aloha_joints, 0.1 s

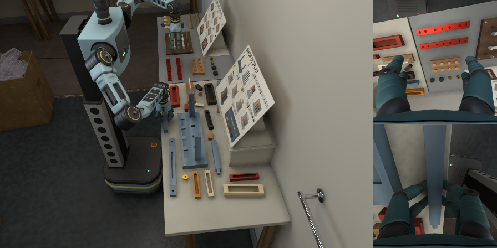R joints 40 47 -83 120 46 -80 -114, 310 -137 23, 0 0 -100, -99 -15 0, 15, tips 19 -15 130, 19 16 130, -19 15 130, -19 -15 130. L joints 81 87 -81 131 89 -90 -47, 352 319 242, 0 -1 -100, 0 100 -1, 112, tips 19 66 131, 19 -66 131, -19 -66 131, -19 66 131. Torso joints 780. Base. Camera 547 -1252 1180, -7 68 -73, 100 6 -4
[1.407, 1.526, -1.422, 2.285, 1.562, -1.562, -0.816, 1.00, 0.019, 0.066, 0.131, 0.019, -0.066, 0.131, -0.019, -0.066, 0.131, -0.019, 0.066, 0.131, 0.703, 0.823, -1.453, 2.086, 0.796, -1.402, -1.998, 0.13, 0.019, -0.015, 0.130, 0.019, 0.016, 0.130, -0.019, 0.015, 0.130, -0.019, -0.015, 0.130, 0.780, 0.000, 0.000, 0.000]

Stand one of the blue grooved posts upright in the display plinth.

[1.407, 1.526, -1.422, 2.285, 1.561, -1.562, -0.816, 1.00, 0.019, 0.066, 0.131, 0.019, -0.066, 0.131, -0.019, -0.066, 0.131, -0.019, 0.066, 0.131, 0.710, 0.829, -1.448, 2.101, 0.805, -1.413, -1.995, 0.00, 0.019, -0.002, 0.124, 0.019, -0.006, 0.120, -0.019, -0.005, 0.120, -0.019, 0.005, 0.120, 0.780, 0.000, 0.000, 0.000]
